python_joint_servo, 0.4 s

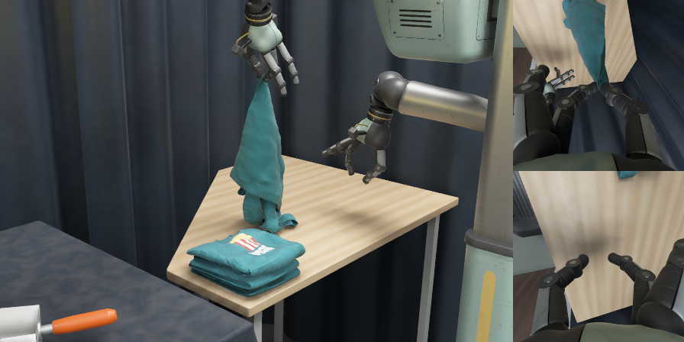R joints -23 -8 -2 124 43 -86 -43, 359 -231 882, 25 8 -97, 97 -5 24, 29, tips 0 -24 145, 23 103 129, 0 22 146, -23 102 129. L joints 82 30 -79 115 -72 -15 -10, 506 -21 1142, 25 -42 -87, 97 5 26, 0, tips 0 11 146, 23 -78 145, 0 -6 148, -23 -77 146. Torso joints 894. Base. Camera -459 1121 1353, 62 -73 -29, -76 -65 1
right.servo_j([-0.408, -0.141, -0.038, 2.171, 0.749, -1.493, -0.757])
right.gripper.move(0.029)
right.move_thumb(0.000, -0.024, 0.145)
right.move_index(0.023, 0.103, 0.129)
right.move_middle(0.000, 0.022, 0.146)
right.move_ring(-0.023, 0.102, 0.129)
left.servo_j([1.434, 0.526, -1.377, 2.005, -1.260, -0.263, -0.182])
left.gripper.move(0.000)
left.move_thumb(0.000, 0.011, 0.146)
left.move_index(0.023, -0.078, 0.145)
left.move_middle(0.000, -0.006, 0.148)
left.move_ring(-0.023, -0.077, 0.146)
torso.move(0.894)
base.move(0.000, 0.000, 0.000)

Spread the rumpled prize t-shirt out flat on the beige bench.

right.servo_j([-0.388, -0.117, -0.076, 2.160, 0.900, -1.497, -0.861])
right.gripper.move(0.028)
right.move_thumb(0.000, -0.025, 0.145)
right.move_index(0.023, 0.103, 0.130)
right.move_ring(-0.023, 0.102, 0.130)
left.servo_j([1.433, 0.526, -1.378, 2.005, -1.259, -0.265, -0.183])
left.move_thumb(0.000, -0.004, 0.138)
left.move_index(0.023, -0.079, 0.145)
left.move_middle(0.000, 0.018, 0.135)
